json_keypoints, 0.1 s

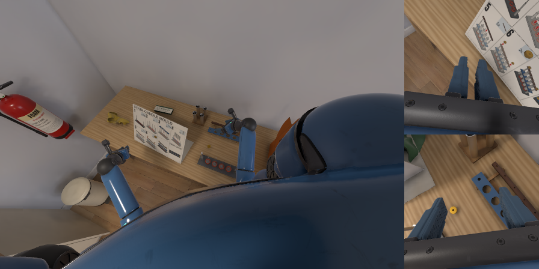R 479 -319 1016, 60 23 -77, 35 -94 0, 82. L 551 275 1013, 70 -6 -71, -8 -100 0, 16. Base. Camera 94 -26 1739, 46 -18 -87, -37 -93 0
{"right": {"points": [407.7, -346.6, 1108.6, 461.5, -271.6, 1016.5, 497.3, -366.9, 1016.1]}, "left": {"points": [466.7, 282.0, 1097.9, 549.5, 257.6, 1012.7, 552.4, 293.1, 1012.8]}, "base": [0.0, 0.0, 0.000]}

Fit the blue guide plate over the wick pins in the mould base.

{"right": {"points": [406.4, -346.0, 1109.1, 460.3, -271.1, 1017.1, 496.1, -366.4, 1016.7]}, "left": {"points": [465.5, 282.7, 1098.2, 548.4, 258.3, 1013.1, 551.3, 293.8, 1013.2]}, "base": [22.9, -9.7, 0.024]}
